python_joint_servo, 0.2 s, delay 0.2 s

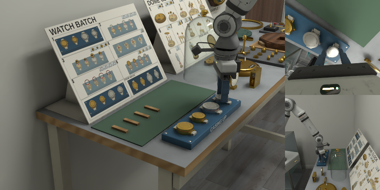R joints -26 27 125 0 28 152, 435 186 47, -1 0 -100, 81 -58 -1, 45. Torso joints 530. Camera -326 1073 565, 73 -55 -41, -61 -80 -1
arm.servo_j([-0.460, 0.469, 2.188, 0.002, 0.494, 2.651])
arm.gripper.move(0.045)
torso.move(0.530)

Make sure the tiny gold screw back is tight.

arm.servo_j([-0.462, 0.447, 2.186, 0.001, 0.518, 2.650])
arm.gripper.move(0.055)
